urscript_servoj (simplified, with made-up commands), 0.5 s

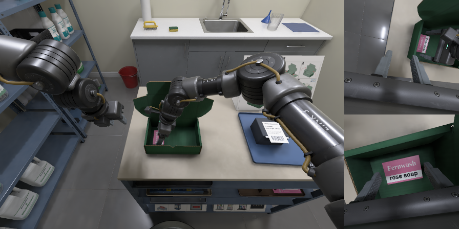R joints 90 -1 -117 79 -45 7 -96, 533 61 924, 1 31 -95, 100 -2 0, 90. L joints 115 35 -114 133 -64 -12 5, 478 200 1092, 34 -13 -93, -1 -99 14, 40. Torso joints 825. Base. Head 0 48. Camera 129 0 1519, 67 0 -74, 0 -100 0
right: servoj([1.5745, -0.0198, -2.0496, 1.3736, -0.7828, 0.1300, -1.6747])
right: rq_move(45)
left: servoj([2.0069, 0.6195, -1.9888, 2.3159, -1.1145, -0.2048, 0.0919])
left: rq_move(162)
set_torso([0.825])
set_base([0.000, 0.000, 0.0000])
set_head([-0.0014, 0.8389])

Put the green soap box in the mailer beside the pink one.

right: servoj([1.7152, 0.2113, -1.9966, 1.6858, -0.8453, 0.0599, -1.4675])
right: rq_move(83)
left: servoj([2.0029, 0.6163, -1.9902, 2.3149, -1.1139, -0.2096, 0.0931])
set_torso([0.827])
set_base([0.000, 0.000, -0.0001])
